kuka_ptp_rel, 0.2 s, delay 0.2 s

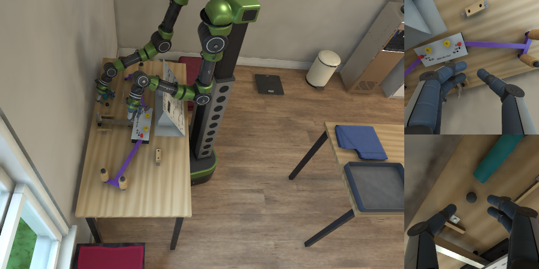R joints -8 11 63 19 -41 148, 556 -131 854, -5 -3 -100, -87 -49 6, 53, tips 0 -36 145, 12 35 147, -12 35 146. L joints -8 -6 124 -32 -92 -133, 445 229 1098, 0 -1 -100, 67 74 -1, 18, tips 0 18 145, 12 -17 146, -12 -17 147. Torso joints 831. Base. Camera 625 1260 2446, -30 -51 -81, -94 32 15

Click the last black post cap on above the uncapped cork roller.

R: PTP_REL {A1 0.12, A2 0.69, A3 -2.21, A4 0.72, A5 1.38, A6 -0.98}
R: GRIP(47.1)
R: SET_thumb({thumb_x 0.0, thumb_y 4.5, thumb_z 0.2})
R: SET_index({index_x 0.0, index_y -4.9, index_z 0.0})
R: SET_middle({middle_x 0.0, middle_y -5.8, middle_z 0.0})
L: GRIP(18.1)
